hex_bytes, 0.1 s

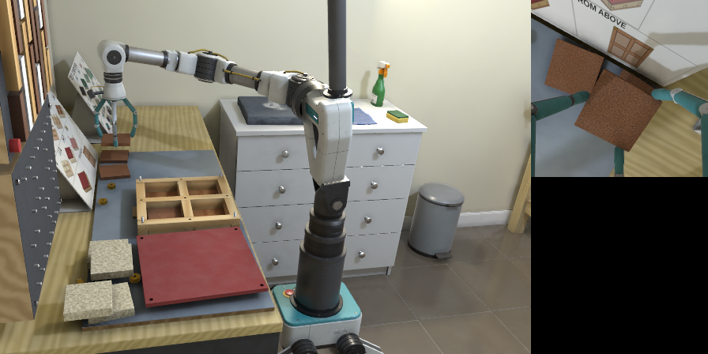R -478 684 1691, 0 100 0, -21 0 98, 105, tips 0 -56 200, 53 30 199, -52 29 199. Base. Camera 784, 3 43 90, 100 -7 0

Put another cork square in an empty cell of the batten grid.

77F6E87FC8008008007CC800800800800800800800800800800800800
